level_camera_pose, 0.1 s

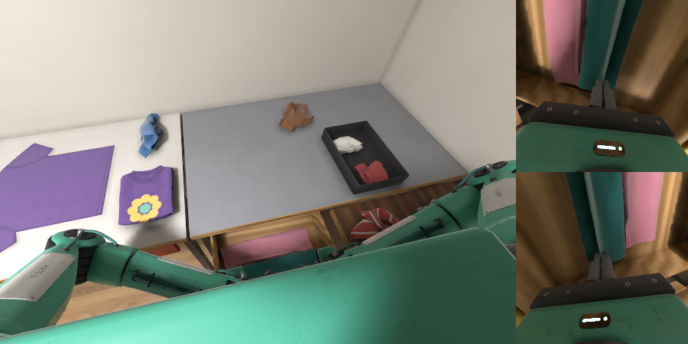R 203 780 181, -6 96 28, -22 -29 93, 2. L -61 779 125, -6 96 28, 23 29 -93, 2. Base. Head -12 54. Camera 1507, 0 81 59, 100 0 0
R551695295494596528478471593002 L485695281494596528523529407002 B500500500 E500500

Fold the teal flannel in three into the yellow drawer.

R551697294494595530478469593003 L485697280493595530523531408003
